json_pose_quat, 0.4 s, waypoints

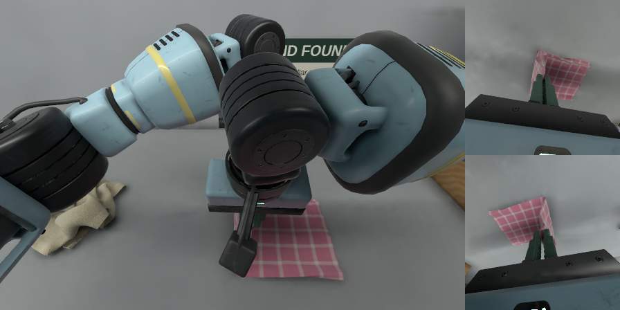R 406 -28 183, 22 -1 -98, 4 100 0, 7. L 567 -32 182, 1 0 -100, -5 -100 0, 3. Base. Head 0 40. Camera 216 0 469, 77 0 -64, 0 -100 0
{"right": {"position": [0.406, -0.028, 0.183], "rotation": [0.109, 0.022, 0.994, -0.001], "gripper": 0.007}, "left": {"position": [0.567, -0.032, 0.182], "rotation": [0.002, 1.000, -0.023, 0.003], "gripper": 0.003}, "base": [0.000, 0.000, 0.000], "head": [0.001, 0.698]}

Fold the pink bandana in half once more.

{"right": {"position": [0.405, 0.002, 0.183], "rotation": [0.109, 0.022, 0.994, 0.001], "gripper": 0.005}, "left": {"position": [0.567, -0.002, 0.183], "rotation": [0.001, 1.000, -0.023, 0.003], "gripper": 0.000}, "base": [0.000, -0.028, -0.002], "head": [0.001, 0.701]}
